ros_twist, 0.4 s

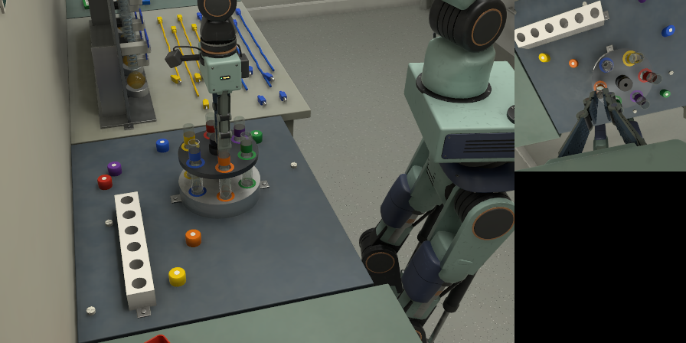R 503 108 186, 0 0 -100, 22 -98 0, 13. Camera 462 1125 853, -2 -80 -59, -100 3 -1

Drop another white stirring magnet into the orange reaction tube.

twist: {linear: {x: 0.000, y: 0.000, z: -0.002}, angular: {x: 0.00, y: 0.00, z: 0.00}}
gripper: {position: 0.023}
